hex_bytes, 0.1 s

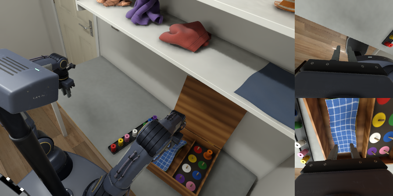R 209 908 564, 1 100 0, 81 0 -59, 38. L -382 793 782, 0 100 0, 88 0 -48, 23. Base. Camera 1835, 7 70 71, 99 -10 0

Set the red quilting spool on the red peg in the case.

7677147FD800800800A71800800800800800800CAA800800800
